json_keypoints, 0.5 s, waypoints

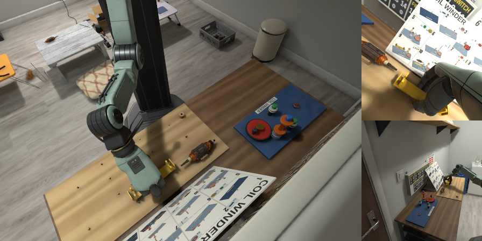R 697 -42 34, 0 0 -100, 92 40 0, 29, tips 19 29 149, 31 77 151, 9 78 150, -13 48 79. Base. Camera 902 35 673, -54 9 -84, 23 97 -5
{"arm": {"points": [696.3, -41.8, 154.2, 674.4, -51.6, 34.1, 719.3, -32.1, 34.3], "thumb": [19.1, 29.3, 149.1], "index": [30.8, 76.7, 150.5], "middle": [8.7, 78.0, 150.0], "ring": [-13.3, 48.3, 79.3]}, "base": [0.0, 0.0, 0.000]}

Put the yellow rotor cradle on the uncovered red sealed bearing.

{"arm": {"points": [695.4, -40.0, 167.0, 681.3, -46.5, 46.9, 710.6, -33.7, 47.0], "thumb": [21.0, 51.8, 143.7], "index": [29.8, 64.5, 147.5], "middle": [7.5, 69.1, 146.8], "ring": [-13.3, 48.4, 73.4]}, "base": [0.1, 0.0, 0.000]}
